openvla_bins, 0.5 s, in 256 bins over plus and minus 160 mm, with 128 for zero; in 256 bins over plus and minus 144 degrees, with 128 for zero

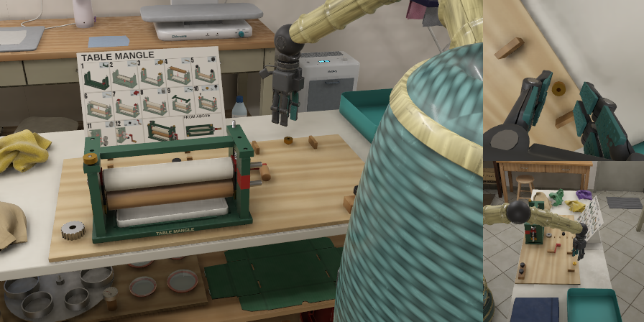R 131 -136 1497, -1 88 48, 60 -38 71, 43. Base. Camera 706, 2 -87 -49

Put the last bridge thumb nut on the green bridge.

136 172 137 128 128 128 98 128 128 128
